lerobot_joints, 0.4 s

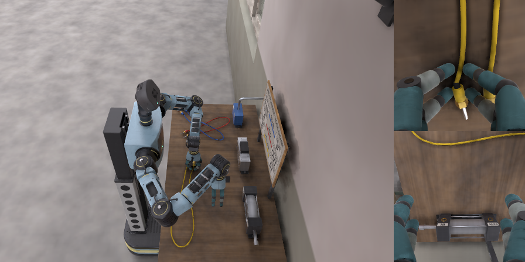R joints 104 71 -83 113 102 -106 -45, 411 -302 1118, 0 0 -100, 0 100 0, 112, tips 19 -66 131, 19 66 131, -19 66 131, -19 -66 131. L joints 63 32 -93 125 -119 87 -96, 294 43 866, -1 -3 -100, -98 17 0, 9, tips 19 12 131, 19 -13 131, -19 -16 131, -19 16 131. Torso joints 730. Base. Camera 308 -1076 2342, 0 69 -72, 100 1 1
{"right_j1.pos": 103.8, "right_j2.pos": 70.5, "right_j3.pos": -83.3, "right_j4.pos": 113.2, "right_j5.pos": 102.3, "right_j6.pos": -106.2, "right_j7.pos": -45.3, "right_grip.pos": 100, "right_thumb_x.pos": 18.6, "right_thumb_y.pos": -65.9, "right_thumb_z.pos": 131.1, "right_index_x.pos": 18.6, "right_index_y.pos": 65.7, "right_index_z.pos": 131.2, "right_middle_x.pos": -18.6, "right_middle_y.pos": 65.7, "right_middle_z.pos": 131.2, "right_ring_x.pos": -18.6, "right_ring_y.pos": -65.7, "right_ring_z.pos": 131.2, "left_j1.pos": 62.9, "left_j2.pos": 31.8, "left_j3.pos": -93.0, "left_j4.pos": 125.1, "left_j5.pos": -118.7, "left_j6.pos": 87.4, "left_j7.pos": -95.9, "left_grip.pos": 8, "left_thumb_x.pos": 18.6, "left_thumb_y.pos": 12.0, "left_thumb_z.pos": 131.4, "left_index_x.pos": 18.6, "left_index_y.pos": -13.3, "left_index_z.pos": 131.2, "left_middle_x.pos": -18.6, "left_middle_y.pos": -15.9, "left_middle_z.pos": 131.3, "left_ring_x.pos": -18.6, "left_ring_y.pos": 15.7, "left_ring_z.pos": 131.1, "t1.pos": 729.7, "forward.pos": 0.0, "left.pos": 0.0, "turn_left.pos": 0.0}

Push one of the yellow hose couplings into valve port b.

{"right_j1.pos": 103.8, "right_j2.pos": 70.5, "right_j3.pos": -83.3, "right_j4.pos": 113.2, "right_j5.pos": 102.3, "right_j6.pos": -106.2, "right_j7.pos": -45.2, "right_grip.pos": 100, "right_thumb_x.pos": 18.6, "right_thumb_y.pos": -65.8, "right_thumb_z.pos": 131.2, "right_index_x.pos": 18.6, "right_index_y.pos": 65.7, "right_index_z.pos": 131.2, "right_middle_x.pos": -18.6, "right_middle_y.pos": 65.7, "right_middle_z.pos": 131.2, "right_ring_x.pos": -18.6, "right_ring_y.pos": -65.7, "right_ring_z.pos": 131.2, "left_j1.pos": 62.7, "left_j2.pos": 32.0, "left_j3.pos": -93.2, "left_j4.pos": 125.1, "left_j5.pos": -118.9, "left_j6.pos": 86.9, "left_j7.pos": -96.1, "left_grip.pos": 0, "left_thumb_x.pos": 18.6, "left_thumb_y.pos": 3.0, "left_thumb_z.pos": 131.3, "left_index_x.pos": 18.6, "left_index_y.pos": -5.8, "left_index_z.pos": 130.9, "left_middle_x.pos": -18.6, "left_middle_y.pos": -14.6, "left_middle_z.pos": 131.4, "left_ring_x.pos": -18.6, "left_ring_y.pos": 15.2, "left_ring_z.pos": 130.4, "t1.pos": 729.4, "forward.pos": -0.1, "left.pos": 0.0, "turn_left.pos": 0.0}
